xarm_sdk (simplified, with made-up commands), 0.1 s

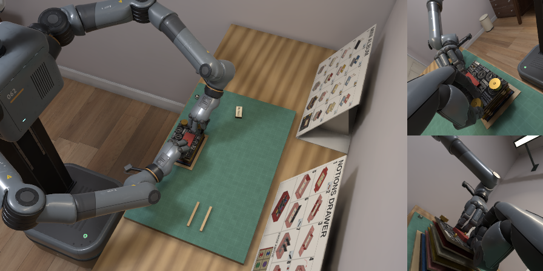R 571 112 90, 27 76 -59, 20 55 81, 0, tips 23 44 80, 23 37 118, 6 44 75, -13 41 66. L 586 219 92, 0 1 -100, 23 97 1, 14, tips 17 -33 122, 25 -64 124, 6 -63 124, -14 -42 56. Base. Camera 921 -566 1205, -22 55 -81, 93 38 0
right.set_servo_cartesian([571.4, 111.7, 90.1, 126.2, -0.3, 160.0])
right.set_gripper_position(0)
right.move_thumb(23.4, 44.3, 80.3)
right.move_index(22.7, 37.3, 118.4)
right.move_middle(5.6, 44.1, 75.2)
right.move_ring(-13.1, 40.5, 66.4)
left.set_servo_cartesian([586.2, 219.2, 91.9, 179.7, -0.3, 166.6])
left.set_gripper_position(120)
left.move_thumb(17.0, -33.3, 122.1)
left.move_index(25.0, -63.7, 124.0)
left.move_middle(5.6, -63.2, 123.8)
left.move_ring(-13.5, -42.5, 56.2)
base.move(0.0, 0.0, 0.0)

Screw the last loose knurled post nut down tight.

right.set_servo_cartesian([571.3, 116.9, 88.3, 126.1, -0.2, 160.0])
right.set_gripper_position(4)
right.move_thumb(23.4, 44.6, 80.0)
right.move_index(23.7, 44.8, 122.2)
right.move_middle(5.6, 43.9, 75.5)
right.move_ring(-12.9, 40.5, 66.3)
left.set_servo_cartesian([586.5, 221.4, 92.7, 179.7, -0.3, 163.6])
left.set_gripper_position(0)
left.move_thumb(22.1, -66.7, 105.7)
left.move_index(23.1, -43.3, 116.0)
left.move_middle(5.6, -44.2, 114.7)
left.move_ring(-13.4, -42.5, 56.0)
